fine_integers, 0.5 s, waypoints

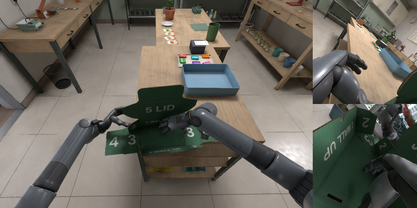R 508 -86 798, 23 4 -97, 1 100 4, 96, tips 19 -12 121, 28 99 126, 6 108 124, -18 106 121. L 572 137 833, 10 -96 -26, -99 -11 3, 80, tips 15 3 123, 28 -94 125, 6 -94 125, -17 -94 121. Base. Head 0 49. Camera 125 1 1438, 66 0 -75, 0 -100 0
50797,-8601,79780,193,29087,577,9600,1858,-1242,12139,2835,9914,12552,560,10759,12428,-1793,10648,12145,57187,13747,83257,15024,-13151,11244,7985,1473,271,12280,2785,-9363,12497,560,-9364,12479,-1679,-9379,12116,0,0,0,0,8498

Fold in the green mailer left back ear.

51021,-9005,78391,226,29168,553,8500,1808,-833,12235,2740,9214,12640,560,10764,12422,-1811,10631,12194,56787,10547,83457,13945,-12219,10573,8826,1885,821,12266,2776,-9670,12496,560,-9713,12478,-1671,-9687,12114,-10,0,-10,8,8496
